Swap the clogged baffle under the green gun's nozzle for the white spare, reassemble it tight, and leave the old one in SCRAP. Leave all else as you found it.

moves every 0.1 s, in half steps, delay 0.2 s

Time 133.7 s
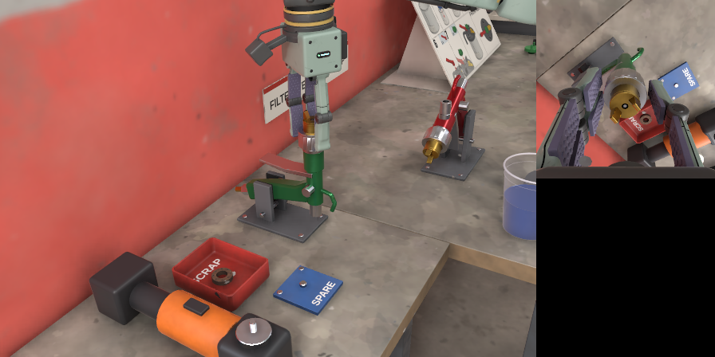C530 R512576424500600500551500414048e598540415

R500500500500384500500
R500500500500386500500
R500500500500392500487e504490498
R500500500500428500500
R500498500500478500500
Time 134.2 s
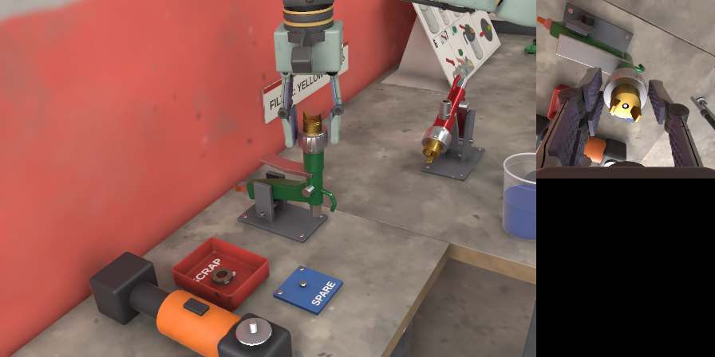C530 R512576424500600500600500499048e598540415

R500500500500540500500
R500502500500588500500
R500502500500612500500
R500502500500614500492
R500502500500618500500e505474491
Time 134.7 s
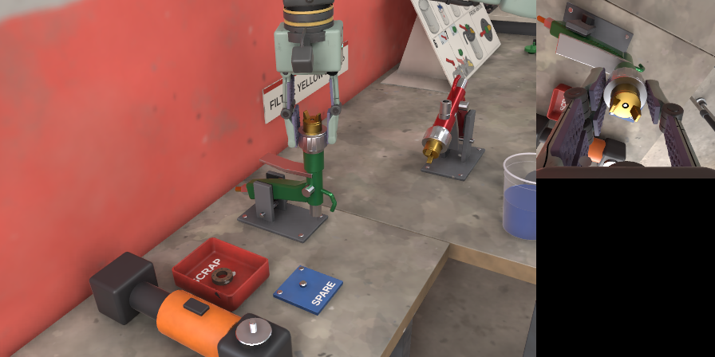C530 R512576424500600500592500462040e599537414

R500502500500616500500
R500502500500614500500
R500502500500614500500
R500502500500614500500
R500502500500614500500e500490496
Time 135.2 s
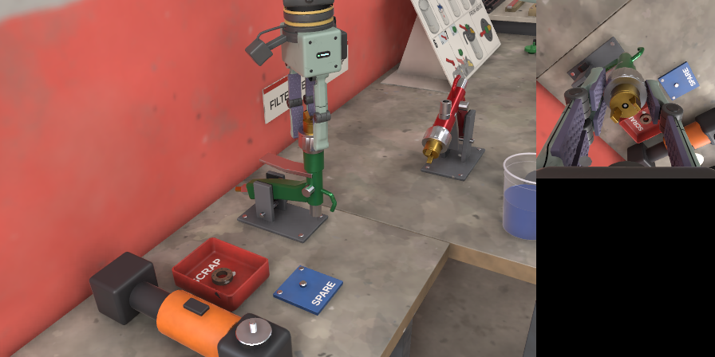C530 R512576424500600500512500401040e600531412

R499502502500618500504e498500499
R499502502500616500500
R499502502500618500500e499504502
R499502502500614500500
R499502502500616500500e500500500
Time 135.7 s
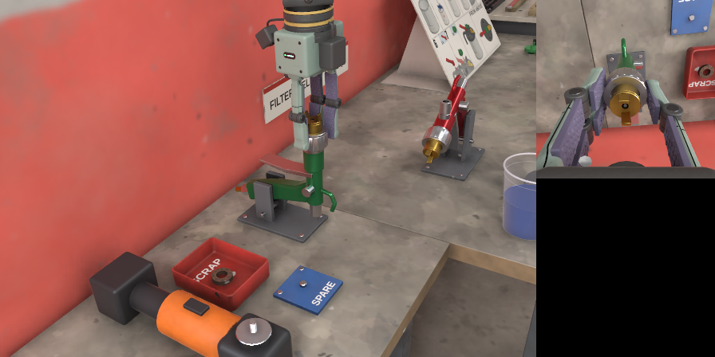C530 R512576424500600500420500440040e600529411

R499502502500616500500e500508504
R499502502500616500500
R499502502500616500500e500502500
R501502503500616500500e501506503
R501502503500616500500
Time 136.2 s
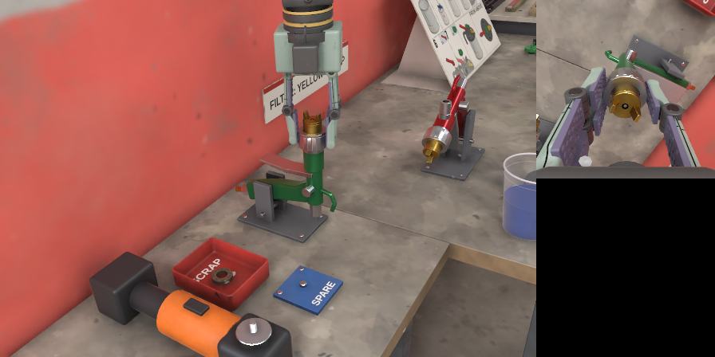C530 R512576424500600500412500548040e600529411

R501502503500616500500
R502502501500608500500
R502502501500570500500
R502502501500528500500
hold
